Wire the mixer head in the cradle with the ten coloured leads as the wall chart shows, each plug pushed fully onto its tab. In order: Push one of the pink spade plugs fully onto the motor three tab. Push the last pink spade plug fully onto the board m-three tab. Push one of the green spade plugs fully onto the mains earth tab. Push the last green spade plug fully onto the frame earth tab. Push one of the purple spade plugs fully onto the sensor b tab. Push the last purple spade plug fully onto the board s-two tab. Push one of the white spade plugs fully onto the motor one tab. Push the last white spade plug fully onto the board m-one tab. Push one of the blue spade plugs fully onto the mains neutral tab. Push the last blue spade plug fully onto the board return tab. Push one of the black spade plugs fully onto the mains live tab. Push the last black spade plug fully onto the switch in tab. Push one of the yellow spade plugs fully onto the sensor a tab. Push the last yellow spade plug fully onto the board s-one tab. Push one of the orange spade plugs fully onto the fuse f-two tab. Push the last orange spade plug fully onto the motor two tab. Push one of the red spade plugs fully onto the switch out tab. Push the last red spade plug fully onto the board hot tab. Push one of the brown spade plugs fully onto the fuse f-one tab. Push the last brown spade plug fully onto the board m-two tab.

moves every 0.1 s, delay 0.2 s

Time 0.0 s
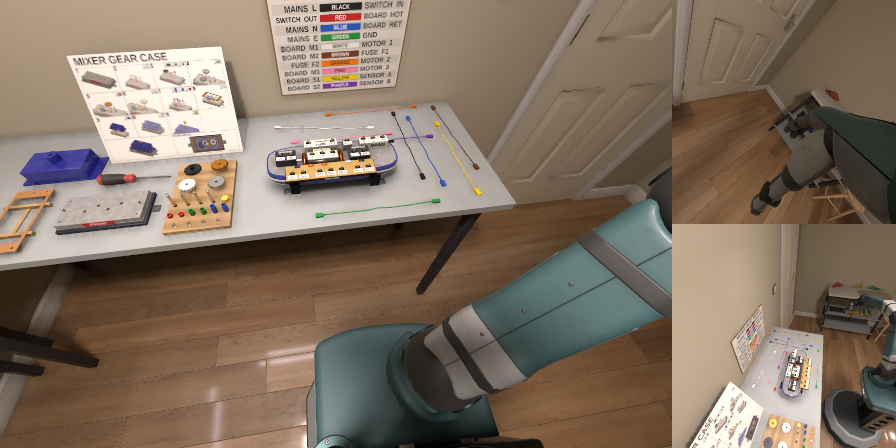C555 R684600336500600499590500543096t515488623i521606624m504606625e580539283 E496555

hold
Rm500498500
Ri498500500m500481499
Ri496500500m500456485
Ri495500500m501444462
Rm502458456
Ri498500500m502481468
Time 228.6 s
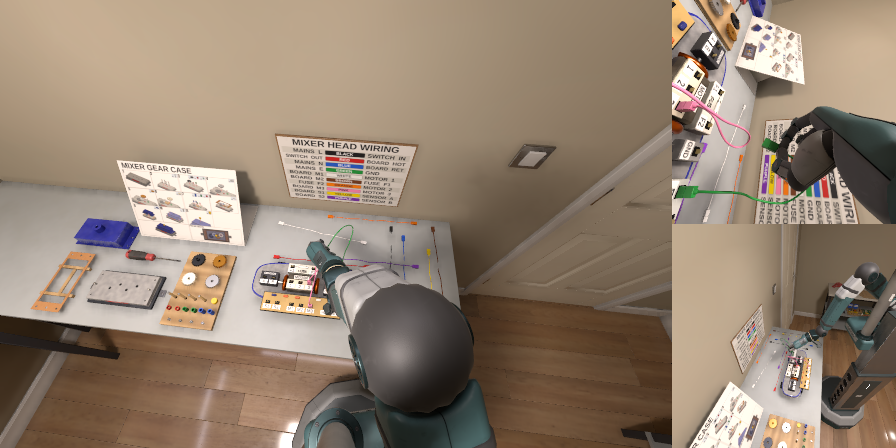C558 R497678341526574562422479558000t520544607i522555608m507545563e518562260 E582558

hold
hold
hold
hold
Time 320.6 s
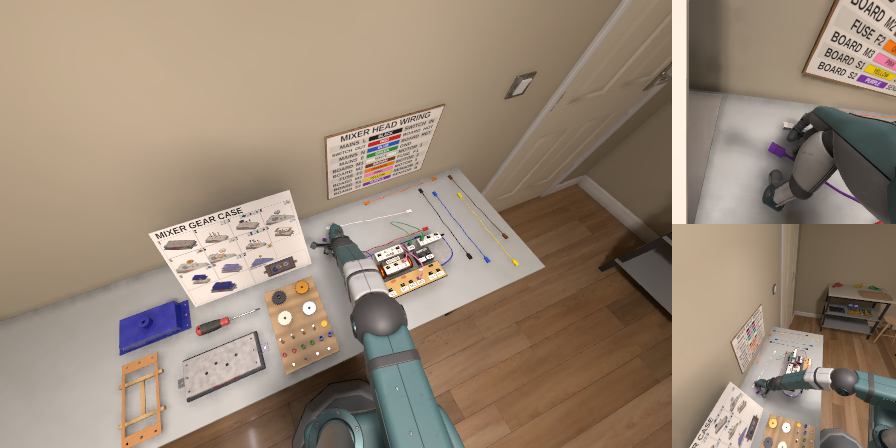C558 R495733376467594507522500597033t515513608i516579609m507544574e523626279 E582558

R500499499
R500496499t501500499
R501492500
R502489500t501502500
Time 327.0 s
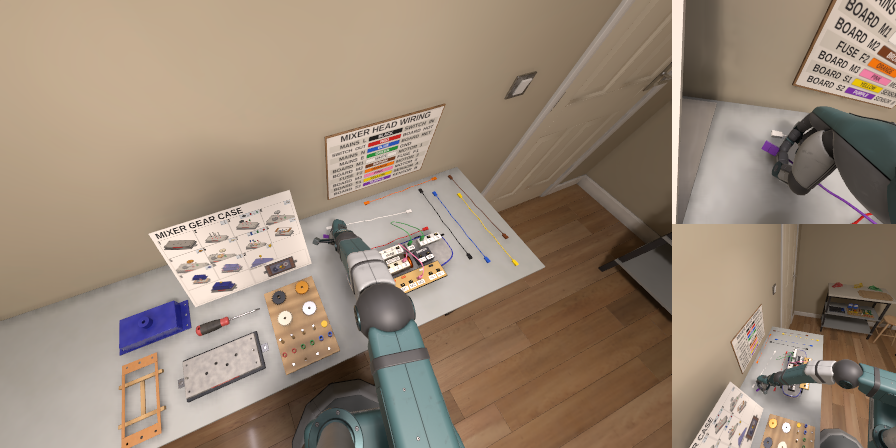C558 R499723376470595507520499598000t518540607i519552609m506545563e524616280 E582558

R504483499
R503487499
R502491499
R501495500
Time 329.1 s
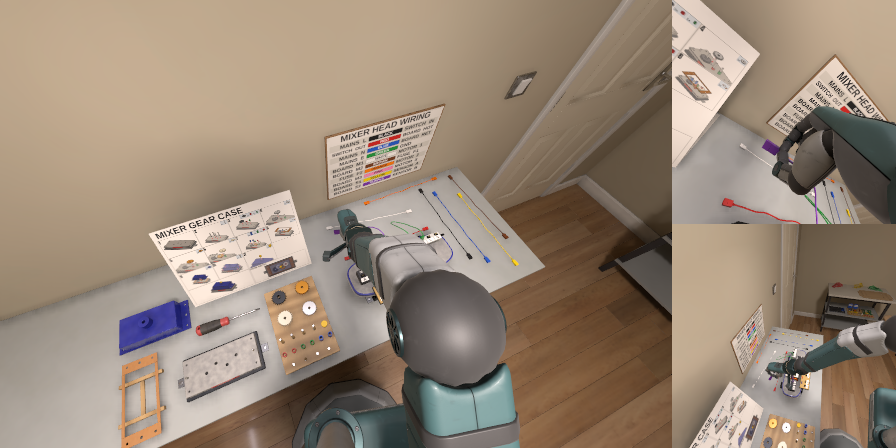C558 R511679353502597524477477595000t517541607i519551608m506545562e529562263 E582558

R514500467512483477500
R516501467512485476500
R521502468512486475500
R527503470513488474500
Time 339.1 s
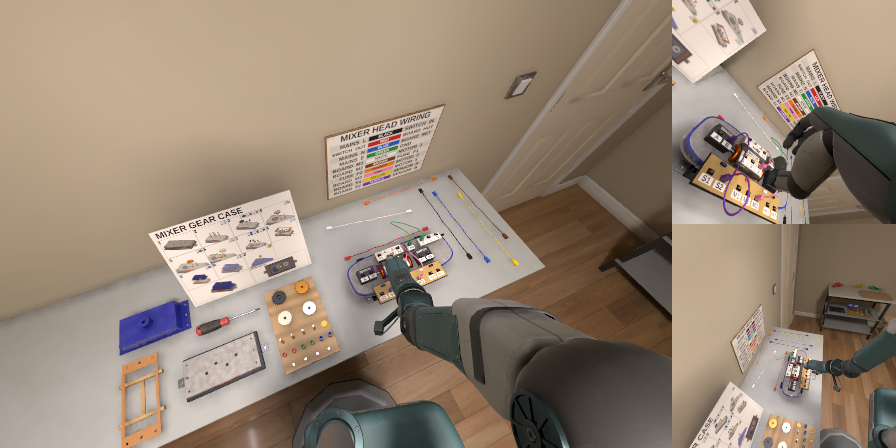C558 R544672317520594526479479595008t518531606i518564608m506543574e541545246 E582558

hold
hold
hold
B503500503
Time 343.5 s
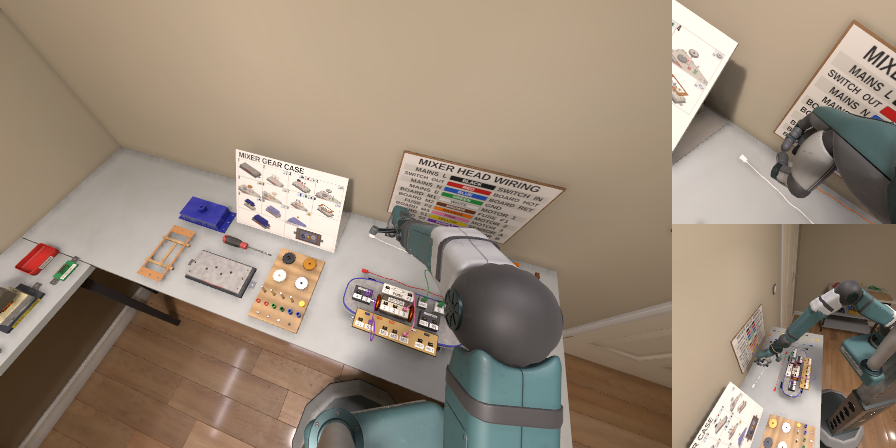C558 R545685365480597512534496594000t518537606i518558607m507543574e545569268 E582558

R502545522500504504500
R501544514501502502500
R501541509
R501534506
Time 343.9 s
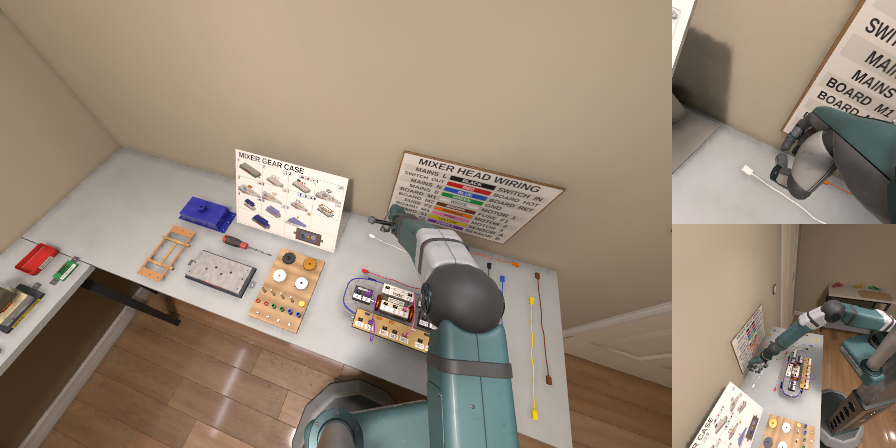C558 R546703377474596512543501590001t517535606i518559608m507543574e545591277 E582558

R501527504
R501520503
R501514502
R501507501
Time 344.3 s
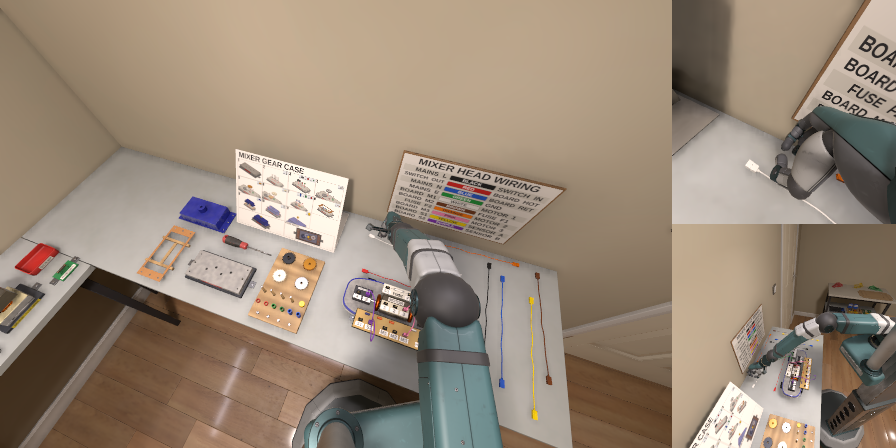C558 R546717379474596512543500590001t517535606i518559608m507543574e546608281 E582558

hold
hold
hold
R498506499
R496513499500499500500
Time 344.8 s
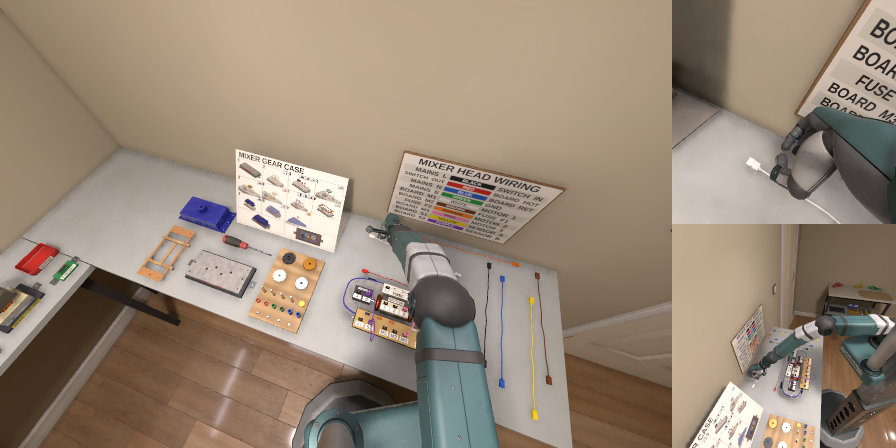C558 R546719380474596513543500590001t517535606i518559608m507543574e546610281 E582558

R494520498
R494523498500499500500
R496523499
R498520499
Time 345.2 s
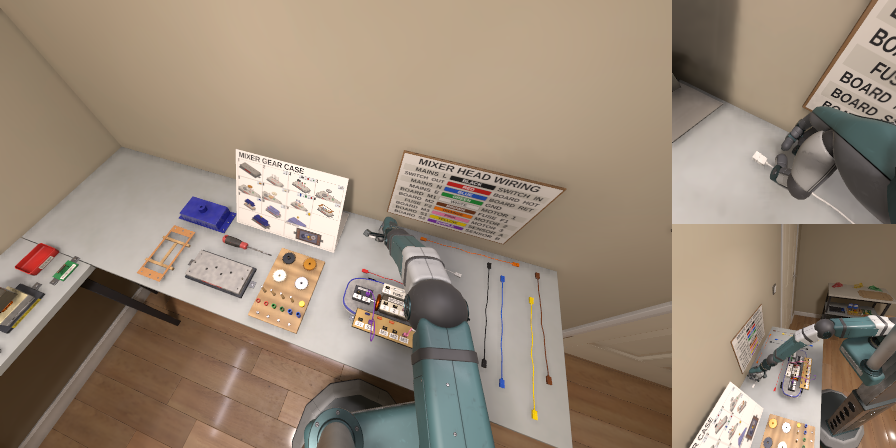C558 R544725379473596512542500591001t517535606i518559608m507543574e545615281 E582558

R499515499
R499510500
R498505501
R497502501
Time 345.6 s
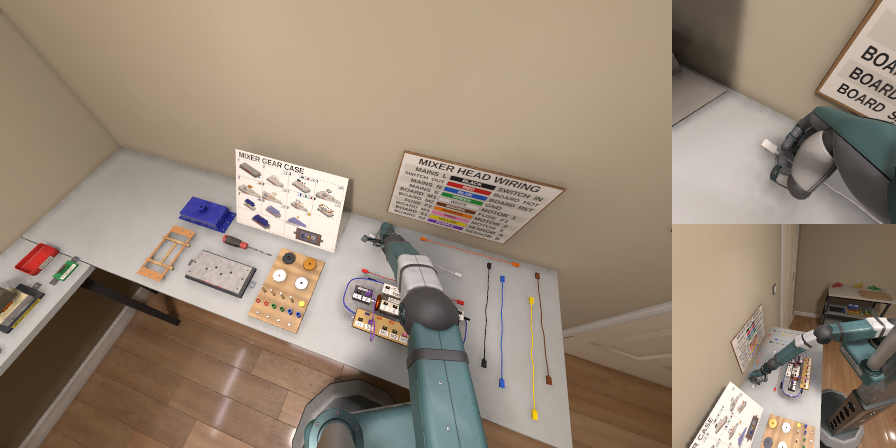C558 R543733379473596512542500591001t517535606i518559608m507543574e544623280 E582558

R497501501
R497500502500500500500
Rt500499501
hold
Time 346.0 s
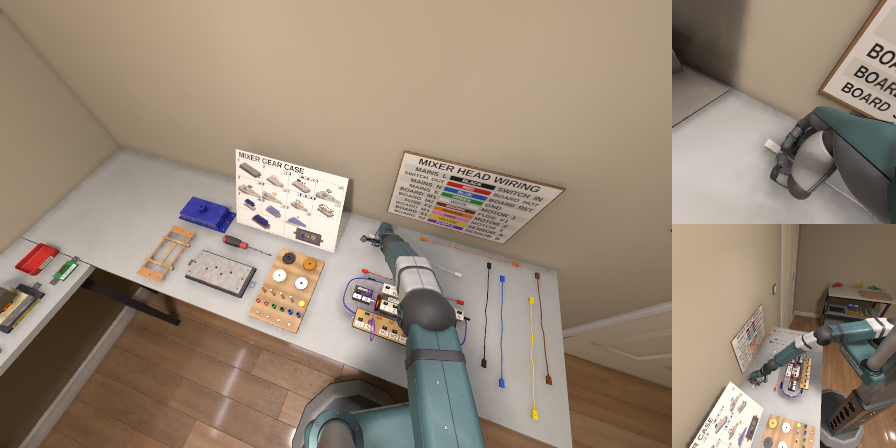C558 R542734380473596512542500591001t517535606i518559608m507543574e544626280 E582558

R500501499
R501501499t500504500i500495500
R501501499
Rt500501500i500498500
Rt501509494i502491494m500500499
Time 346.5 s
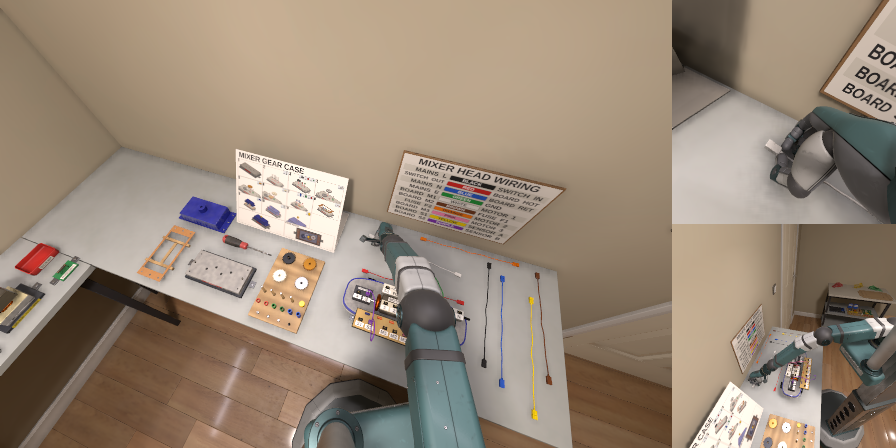C558 R542734380473596512542500591000t518536606i518558608m507543574e544626280 E582558

Rt502519487i504483487m500500497
Rt504526480i506476480
Rm500500497
Rt504527480m500500497
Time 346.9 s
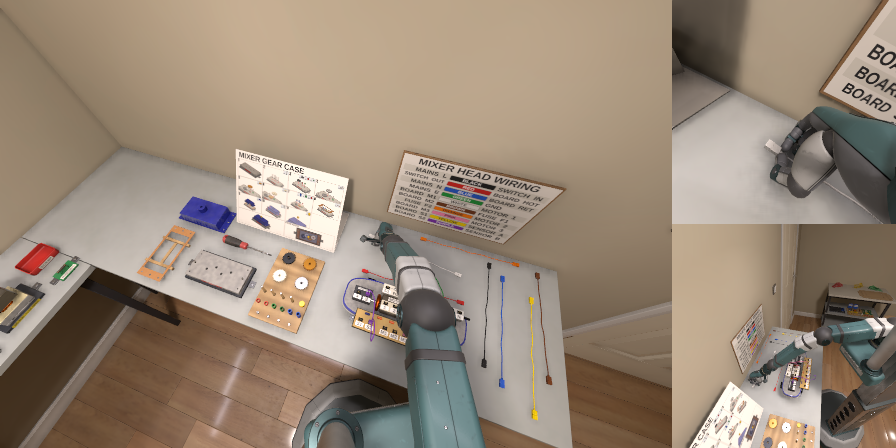C558 R542734380473596512542500591000t518536606i518557608m507543572e544626280 E582558

Rm500500497
Rm500500497
hold
Rm500500497
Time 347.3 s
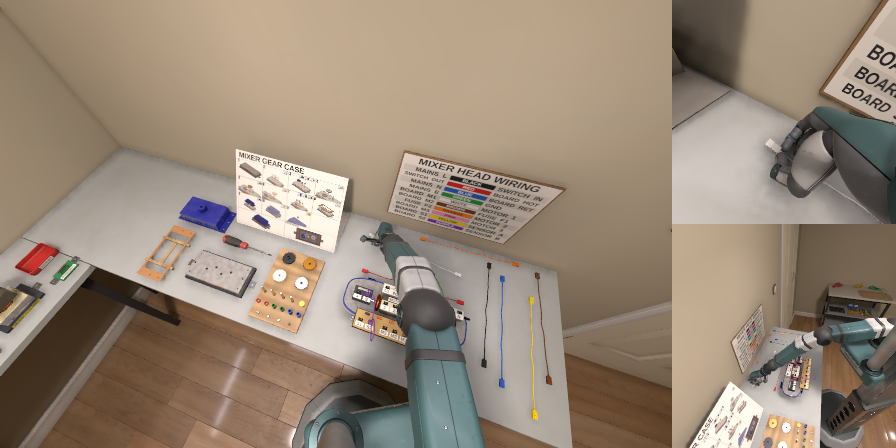C558 R542734380473596512542500591000t518537607i518558608m507543568e544625280 E582558

R500500500
R500495499m500500497
R500488499
R501479499t503523483i506477482m500501497
R503474499t502519486i505480485
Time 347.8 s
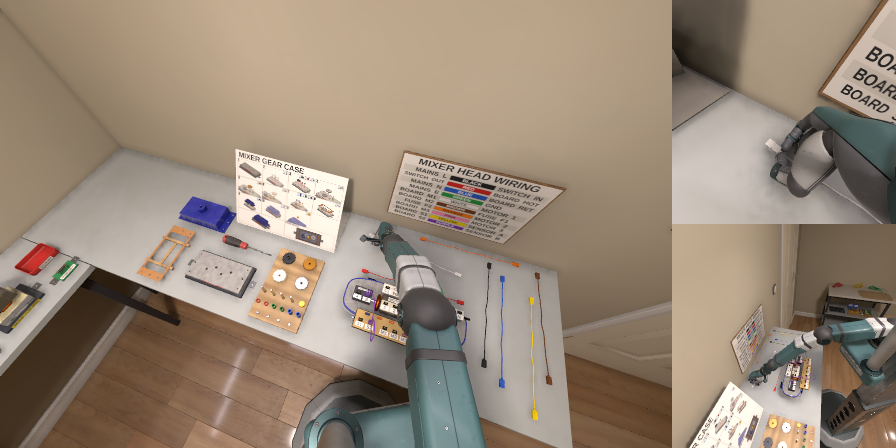C558 R542731379473596512542500591000t518537607i518558609m507543565e544622280 E582558

R504474498t501516489i504484488m500501497
R504476498t500512492i503487491m500501498
R503479498500501500500m500501499
R503483498
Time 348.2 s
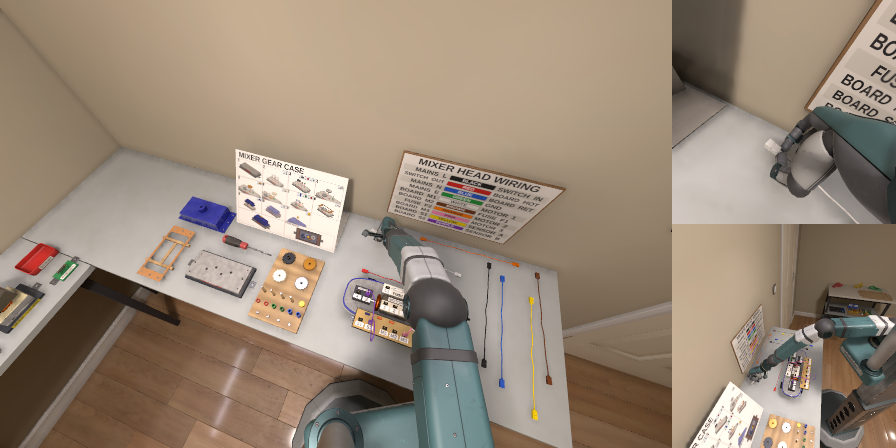C558 R543722379473596513542500591000t518537607i518558609m507545562e544613281 E582558

R503487498
R502490499
R501495499
Rm500500501
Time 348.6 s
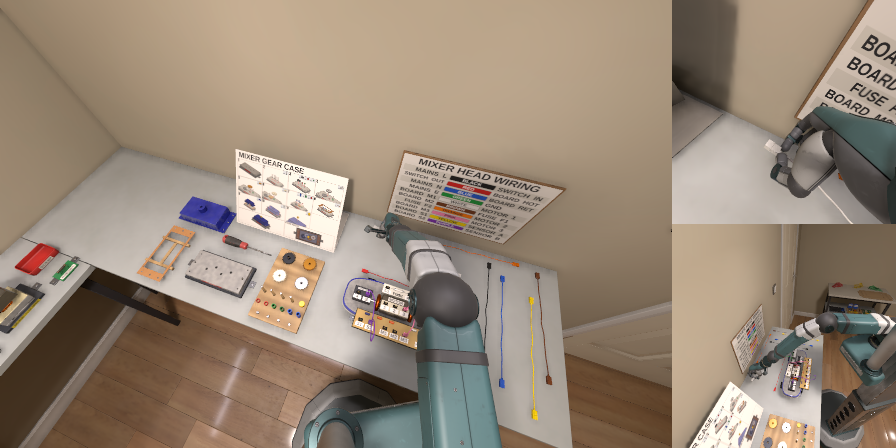C558 R544715378473596513543500590000t518537607i518558609m507545561e545606280 E582558

hold
hold
R498508501
R496517502
R495527503500499500500
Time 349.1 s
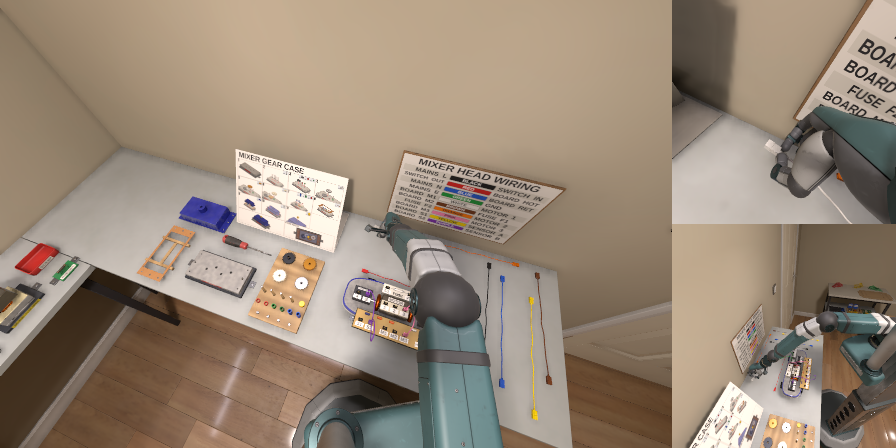C558 R545715378473596513543500590000t518537607i518558609m507545562e545604280 E582558

R495531503
R496530502
R497525501
R499519500
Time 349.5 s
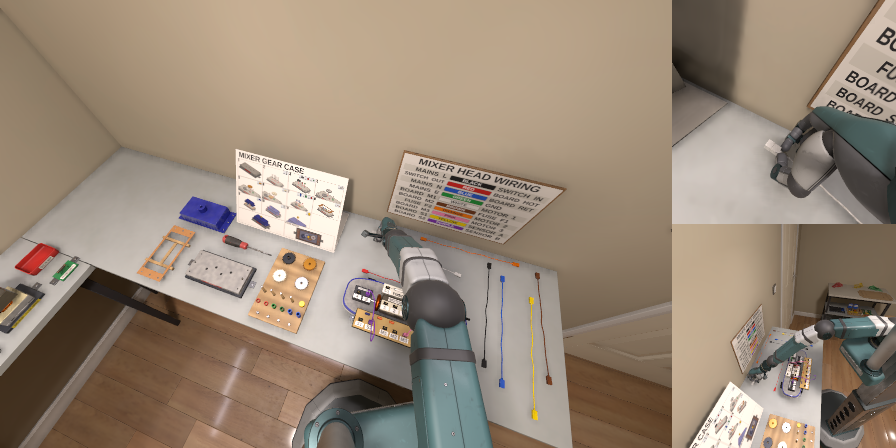C558 R543726379473596512542500591000t518537607i518558609m507545562e544615281 E582558

R500513500500500500500t501510495i502490494
R500506500t500503498i501496498
Rt500499500i500501500
Rt500497500i500503500
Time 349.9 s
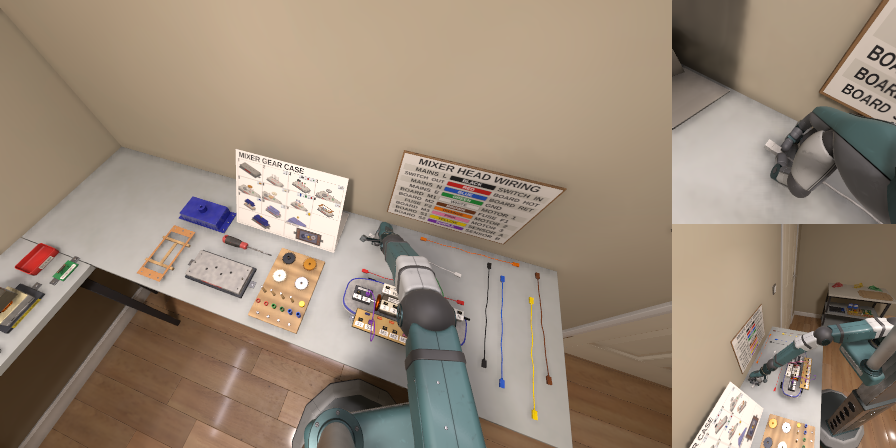C558 R542734380473596512542500591000t518536607i518558608m507545562e544626280 E582558

Rt500496500i499504500
R501501499
R502501499i499503501
Rt500498501i500503501
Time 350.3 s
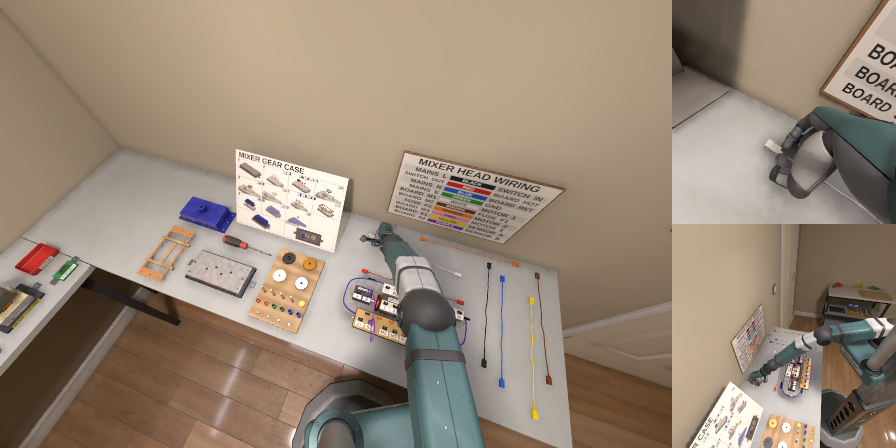C558 R542734380473596512542500591003t518534606i518560608m507545562e544626280 E582558

Rt499504500i500496500m500498512
hold
R500501499i501495500
Ri501495500
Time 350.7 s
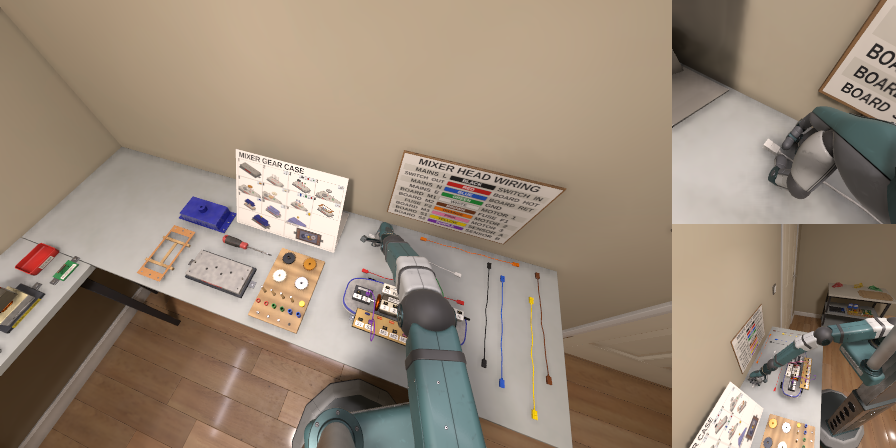C558 R543734380473596512542500591002t518534606i518559608m507543568e544625280 E582558

Rt500502500i500495500
Ri500495500
Rt500502500i500495499
Rt500503500i501496499
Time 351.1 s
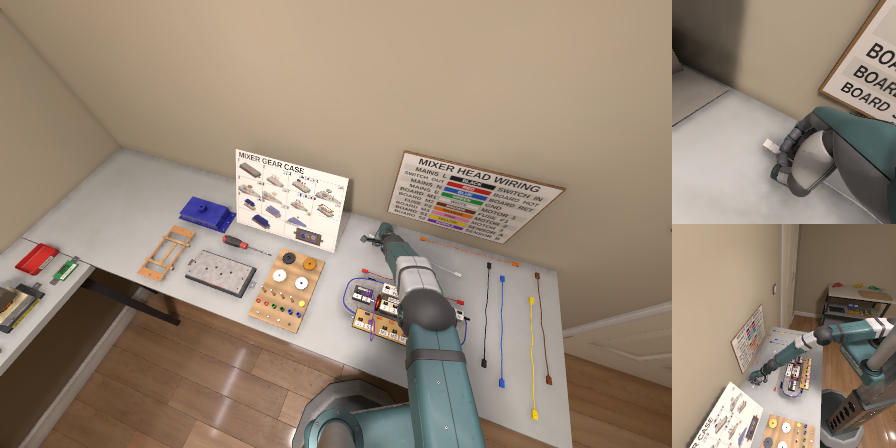C558 R543734380473596512542500591000t518538606i519553608m507543574e544625280 E582558

Rt500504500i501495499
Rt500499500i500499500
Rt501510494i502489493m500500499
Rt503520486i505481484m500500497
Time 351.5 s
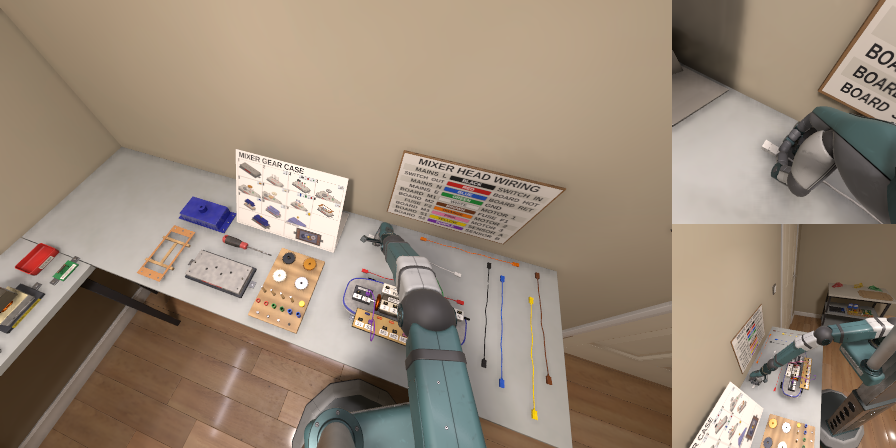C558 R543734380473596512542500591000t518538607i519552609m507543574e544625280 E582558

Rt504527479i506476477
Ri506477478m500500497
Ri506477479m500500497
Rm500500497
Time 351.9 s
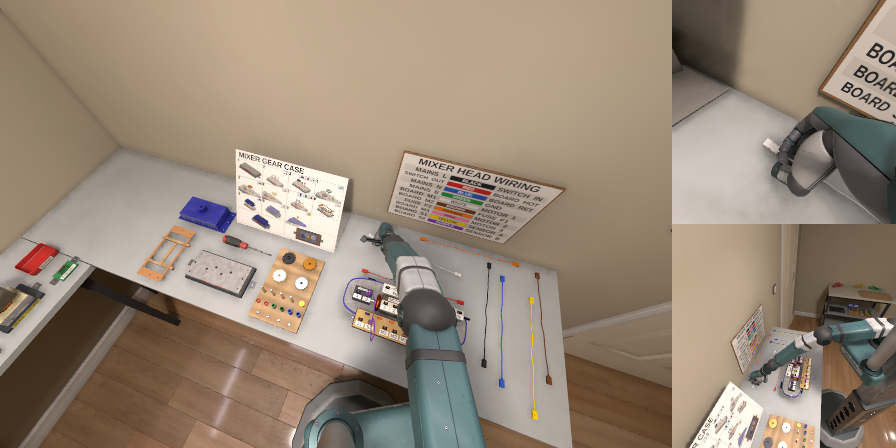C558 R543734380473596512542500591000t518539606i519550607m507543571e544625280 E582558

Rt504526480m500500497
Rm500500497
Ri506476478m500500497
Rm500500497
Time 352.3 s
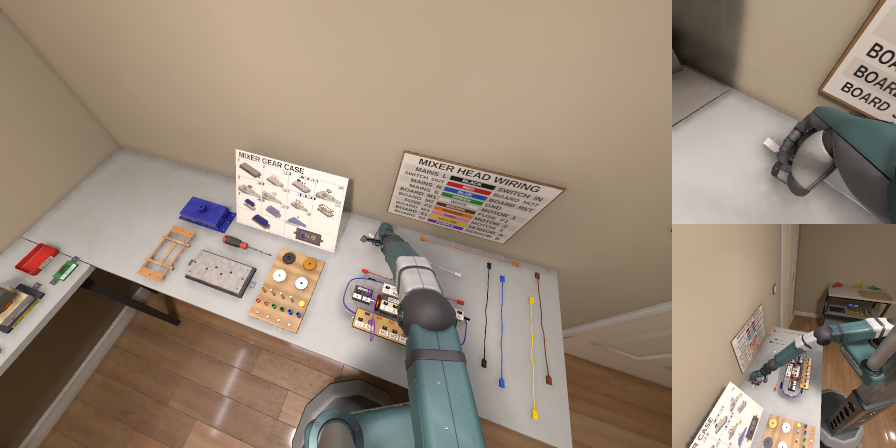C558 R543734379473596512542500591000t518540606i519551608m507544568e544625280 E582558

R500500500m500500497
R500494500m500501498
R500487500t504525481i506477480m500501498
R501479499t503522484i505480483m500501498
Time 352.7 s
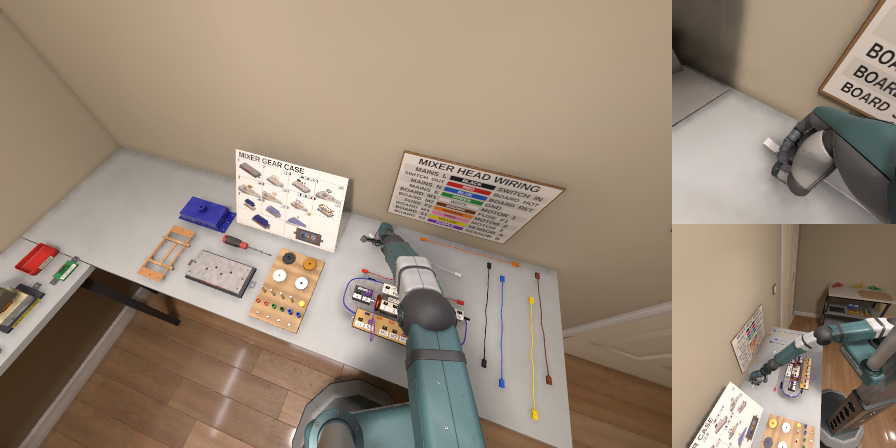C558 R542733379473596512542500591000t518540606i519551608m507544564e544624280 E582558

R503474498t502518488i504482487m500501497
R504473498t501515491i503486490
R504476498500501500500t501514492i503487491m500501499
R503480498m500500501
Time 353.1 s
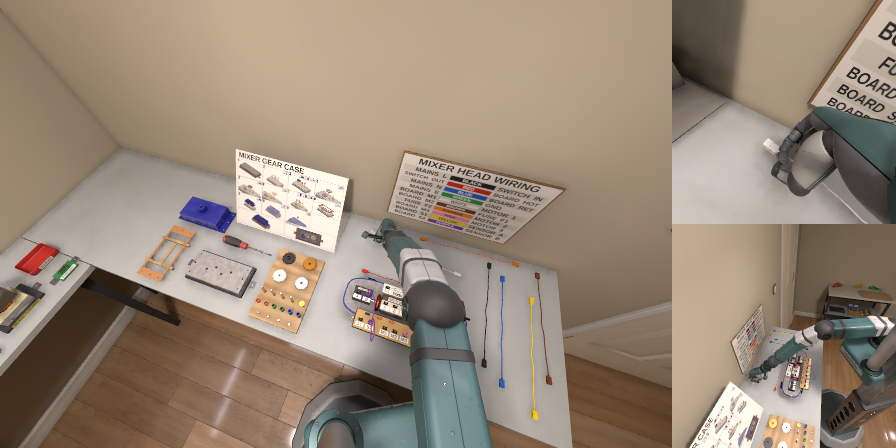C558 R543724379473596513542500591000t518539607i519551608m507545561e544616281 E582558

R503483498
R503486499
R502490499m500500501
R501495499
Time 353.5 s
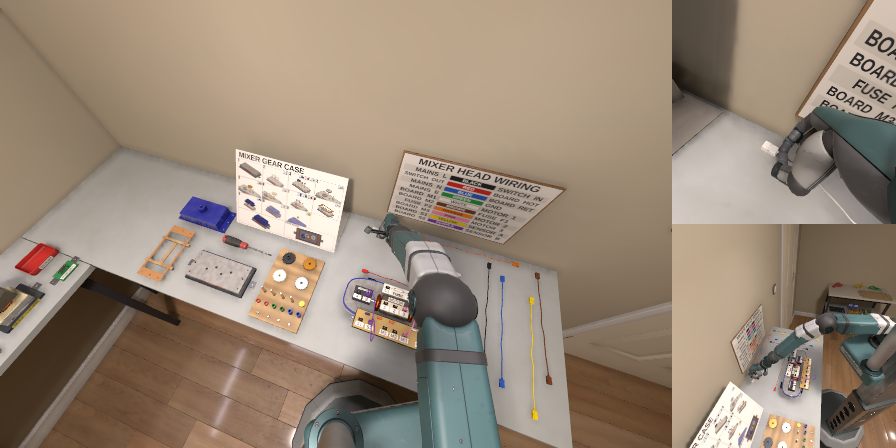C558 R545716378473596513543500590000t518539607i519551609m507545561e545607281 E582558

hold
hold
hold
R502491499
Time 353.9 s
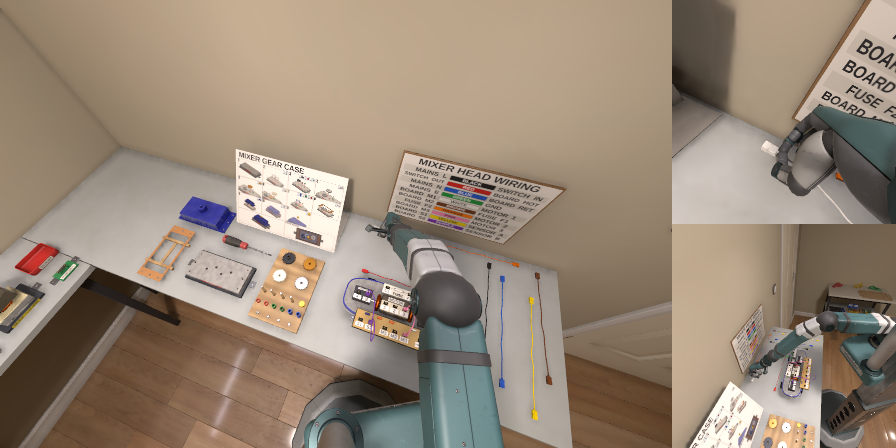C558 R545714378474596513543500590000t518539607i519551609m507545562e545604280 E582558

R503481498500501500500
R505470496
R506462495500501500500
R508455496500501500500
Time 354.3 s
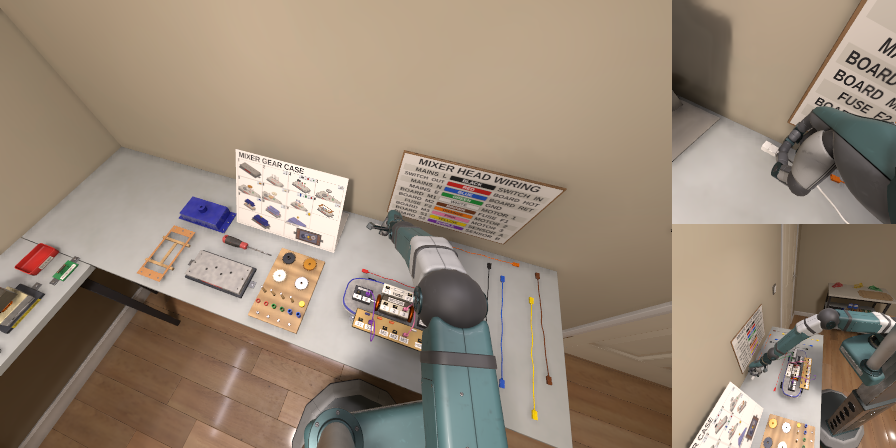C558 R546709378474596513543500590000t518539607i519551609m507545562e546600280 E582558

R508451495499501500500t502516490i504485489
R508450495499501500500
R508450495500502500500
R509450495t502518488i504483487
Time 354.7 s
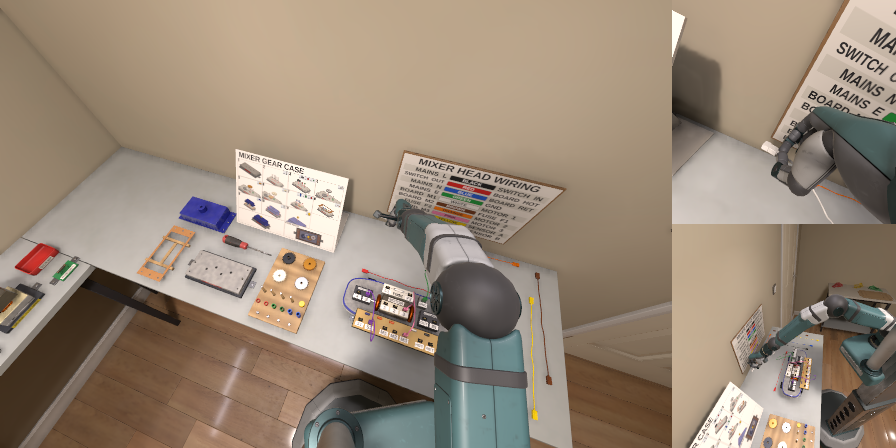C558 R549690376474596513545500589000t518539607i519551609m507545562e547585276 E582558

R509450495t501515491i503486490
R507450495t501514491
R502452495500498498500
R487459494501491494500t502516490i503485489
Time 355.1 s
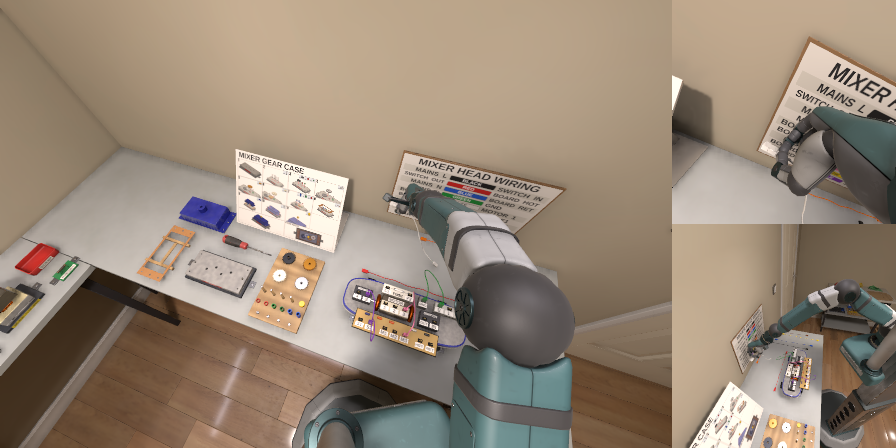C558 R553668374474596514547499588000t518539607i519551609m507545562e548570268 E582558

R472469494502482488500t502514491i503486490
R460484495503477484500
R453497496505474483500
R451504496506474483500
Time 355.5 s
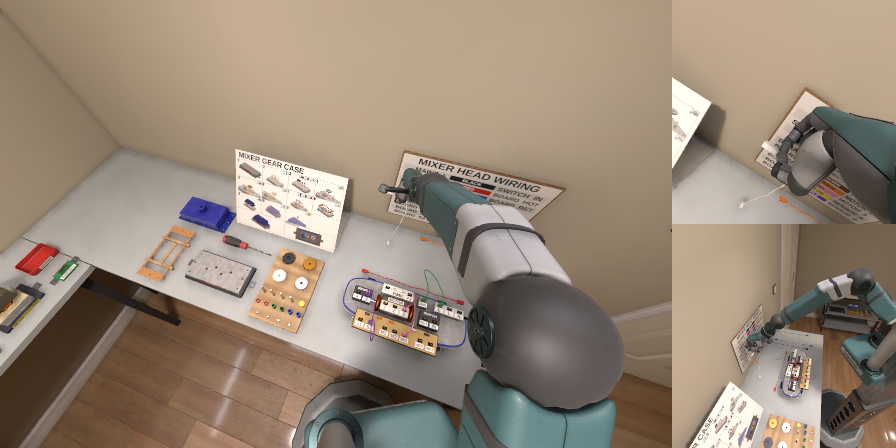C558 R544653371486598513525491596000t518539607i519551609m507545562e543558260 E582558

R453508495506475483500
R464516493506477482500
R480525491506481483500
R505530492504491489500
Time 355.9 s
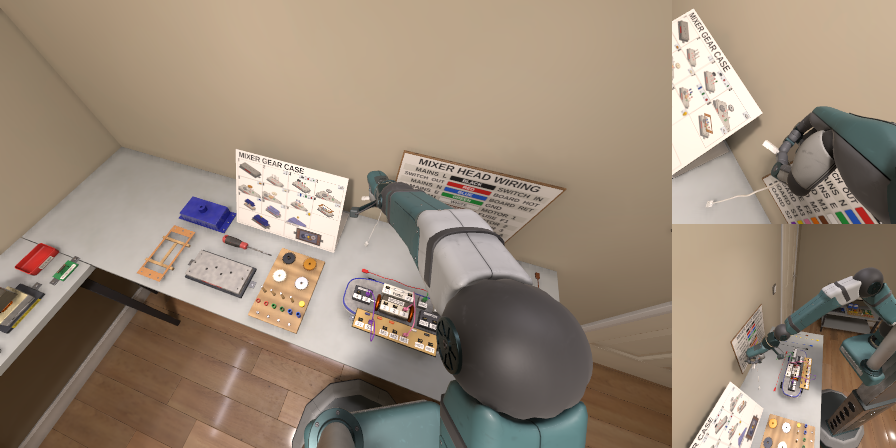C558 R528655369504598519489481598000t518539607i519551609m507545562e537557260 E582558

R527531493501500496500
R538530492500505499500
R539528489501505498500
R537526480502502495500
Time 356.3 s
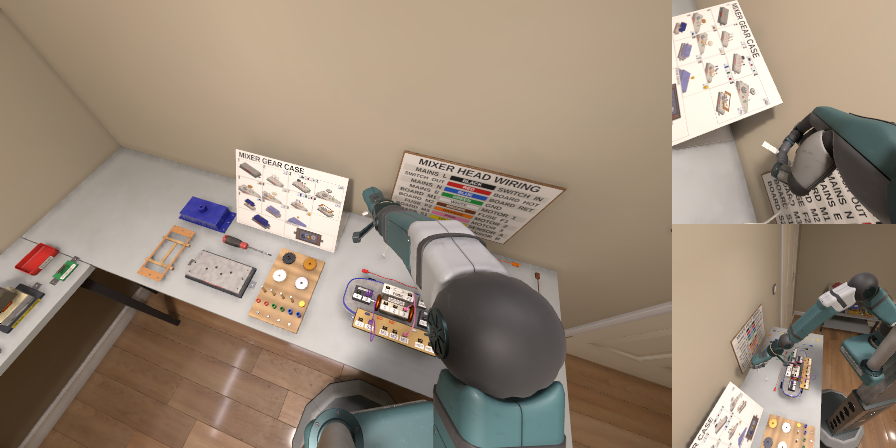C558 R533668366515596524476480595000t518539607i519551609m507545562e537561263 E582558

R534522472503499492500
R528518463503496488500
R522515457504493485500
R516513453504490483500
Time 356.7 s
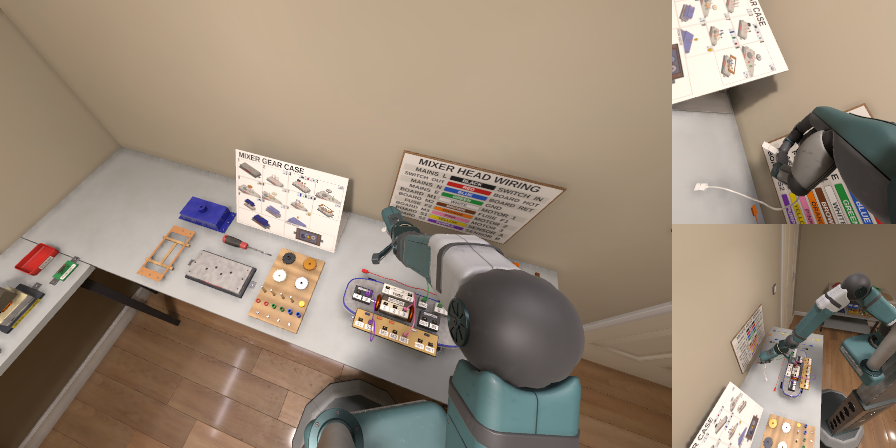C558 R548678357524593527476479595000t518539607i519551609m507545562e543563264 E582558

R512513452504489480500t502516490i504485489
R503513453505486477500t502518488i504483487
R494512455506483475500t503521485i505481484
R486511459506482475500t503523483i505479481
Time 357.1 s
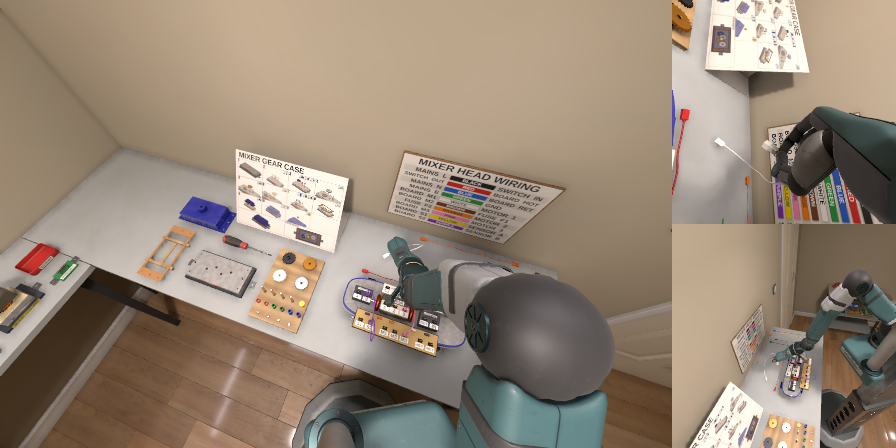C558 R554683338542582538456482588000t518539607i519551609m507545562e545561262 E582558

R482511464506482476500t504525481i506477479
R482510469506484477500t504527478i506476476
R483509473506485480500
R485509478505488483500t504525480i506477478
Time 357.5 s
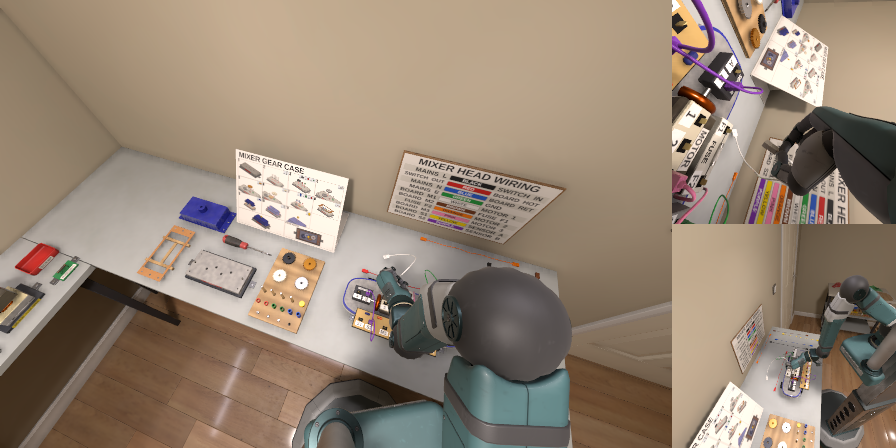C558 R549687321556559558430495572000t518540607i519551608m507545562e542565266 E582558

R489510482504491486500t503522484i505479482m500500499
R493510486503494491500t502519487i504482486m500501498
R496509491502497495500t501515490i503485489
R498506496t501514491i503486490m499500500
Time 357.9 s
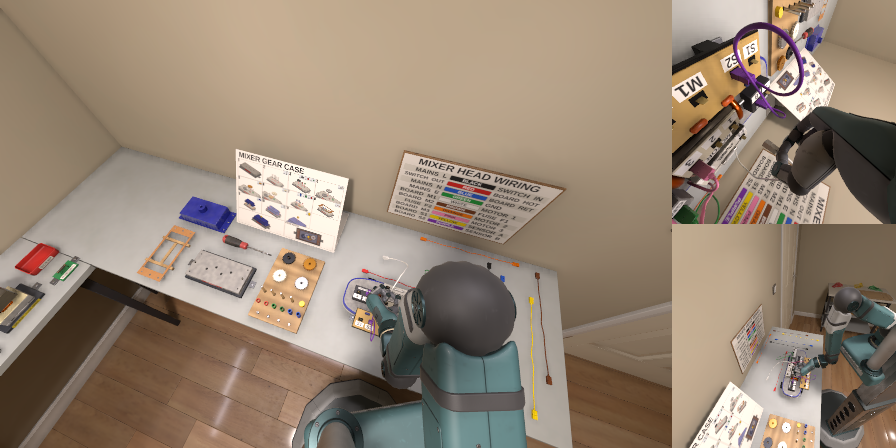C558 R543690313557542571420508559000t518540607i519551608m507545562e537574271 E582558

R499502499
R500500500500500500500m500499502
hold
hold
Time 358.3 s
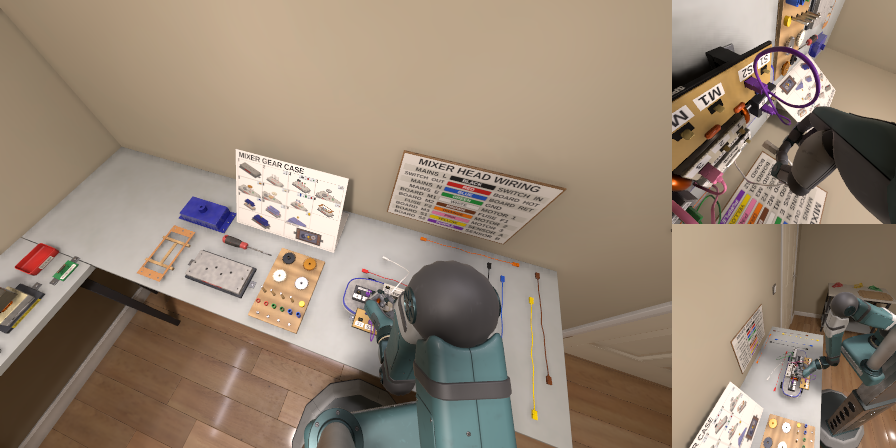C558 R542692311557539573419510558000t518539607i519551609m506546561e536578273 E582558

hold
hold
hold
hold
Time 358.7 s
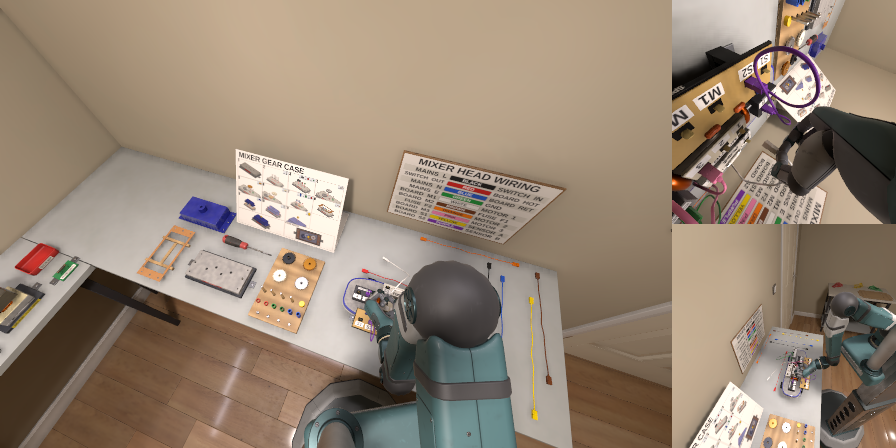C558 R542692311557539573419510558000t518539607i519551609m507545562e536578273 E582558

hold
hold
hold
hold
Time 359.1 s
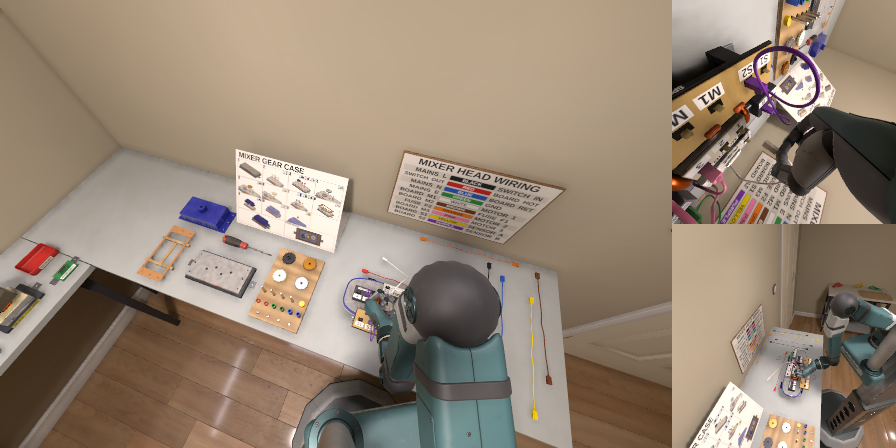C558 R542692311557539573419510558000t518539607i519551609m507545562e536578273 E582558

hold
hold
hold
hold
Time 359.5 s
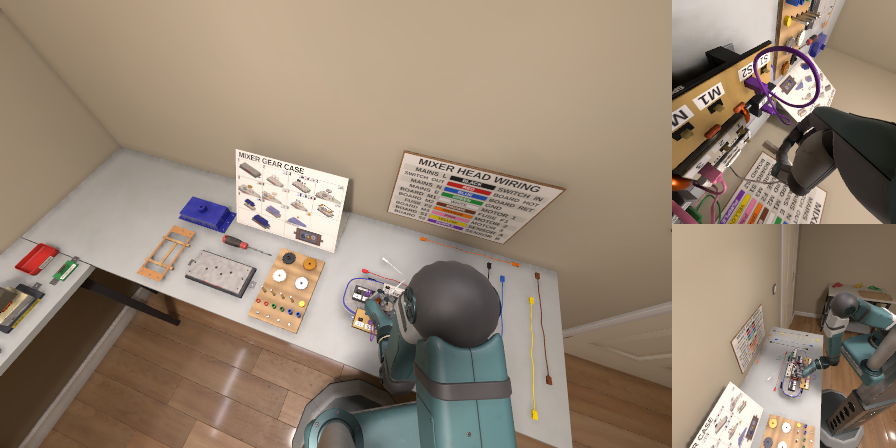C558 R542692311557539573419510558000t518539607i519551609m507545562e536578273 E582558

hold
hold
hold
hold
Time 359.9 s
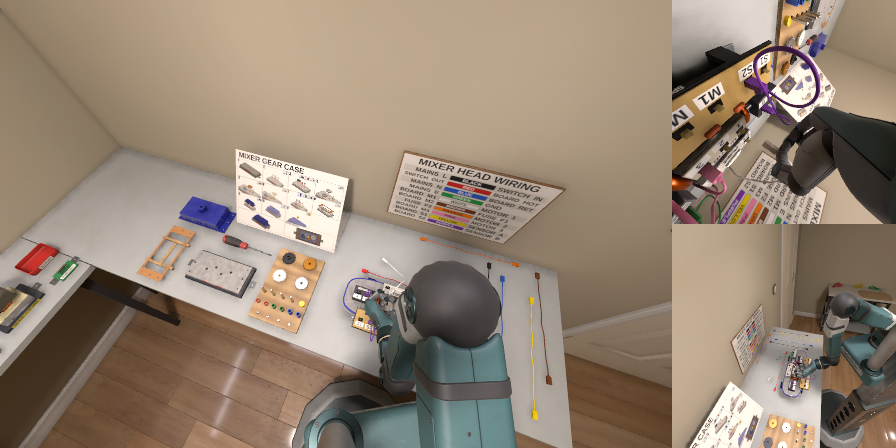C558 R542692311557539573419510558000t518539607i519551609m507545562e536578273 E582558

hold
hold
hold
hold
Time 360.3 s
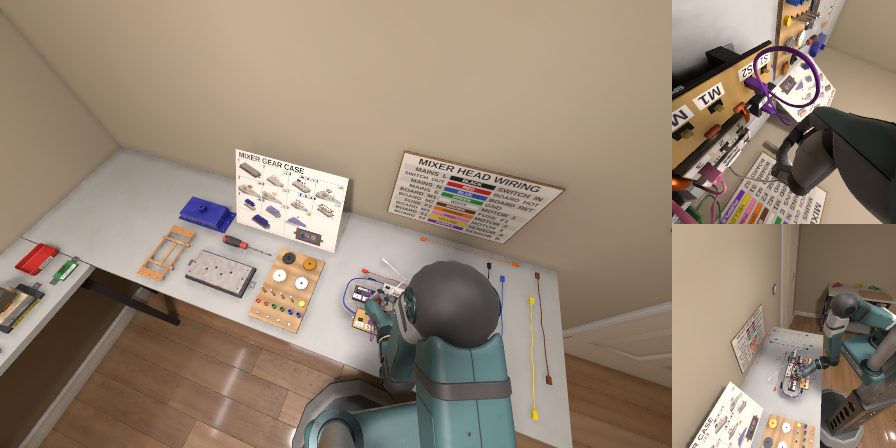C558 R542692311557539573419510558000t518539607i519551609m507545562e536578273 E582558

hold
hold
hold
hold
